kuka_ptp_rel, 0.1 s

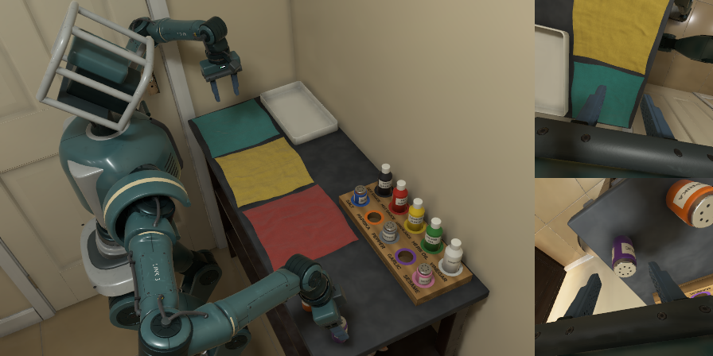R joints 63 102 -79 120 -107 59 -139, 359 -483 884, 32 -10 -94, 29 96 -1, 69. L joints 108 61 -86 119 -73 102 -30, 373 246 1056, 1 -1 -100, -100 -1 -1, 50. Torso joints 366. Base. Camera 89 -1001 1897, 21 69 -69, 92 -38 -11

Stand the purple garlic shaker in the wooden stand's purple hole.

R: PTP_REL {A1 -0.74, A2 -0.66, A3 -0.76, A4 -0.63, A5 -0.74, A6 -1.19, A7 0.46}
R: GRIP(63.7)
L: PTP_REL {A1 -0.02, A2 -0.03, A3 -0.02, A4 -0.05, A5 -0.02, A6 -0.01, A7 -0.02}
